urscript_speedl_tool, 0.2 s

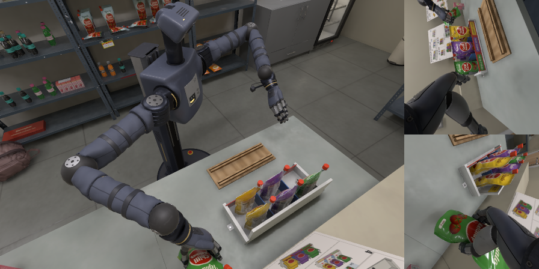R -48 684 100, -5 82 -57, 83 35 43, 53, tips 21 13 125, 21 83 125, 4 80 126, -13 93 120, -28 99 105. L 376 666 715, 70 64 -31, 40 0 91, 96, tips 15 19 118, 21 -112 122, 4 -113 121, -13 -114 118, -28 -112 97. Base. Camera 1658, -4 75 66, 100 5 0

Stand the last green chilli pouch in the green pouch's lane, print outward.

speedl(in_tool([-0.165, 0.093, -0.081, 0.05, -0.63, -0.09]), a=5) # right
rq_move(152) # right
set_thumb([0.000, 0.000, 0.000]) # right
set_index([0.000, 0.000, 0.000]) # right
set_middle([0.000, 0.000, 0.000]) # right
set_ring([0.000, 0.000, 0.000]) # right
set_little([0.000, 0.000, 0.000]) # right
speedl(in_tool([0.000, 0.000, 0.000, 0.00, 0.00, 0.00]), a=5) # left
rq_move(0) # left
set_thumb([0.000, 0.000, 0.000]) # left
set_index([0.000, 0.000, 0.000]) # left
set_middle([0.000, 0.000, 0.000]) # left
set_ring([0.000, 0.000, 0.000]) # left
set_little([0.000, 0.000, 0.000]) # left
set_base([0.000, 0.000, 0.00])
